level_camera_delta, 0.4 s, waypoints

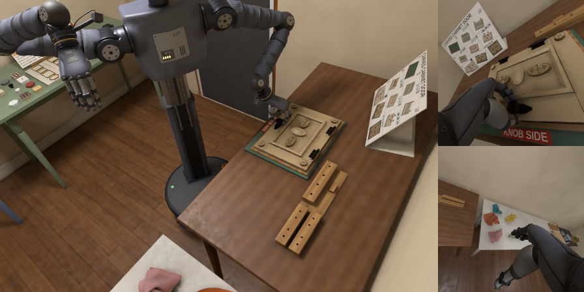R -418 489 708, 0 100 0, 38 0 -93, 96, tips 15 -12 123, 21 106 124, 4 106 125, -13 107 122, -28 104 102. L 178 987 1073, 1 100 0, -97 1 23, 33, tips 15 -22 125, 24 -70 126, 6 -70 126, -10 -40 63, -21 -39 57. Base. Camera 1052, -8 72 68, 99 11 0

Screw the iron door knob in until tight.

R500500500t500500500 L499500501500462499479t500489498i500506499m500507499r500500503l500501502 B500500500
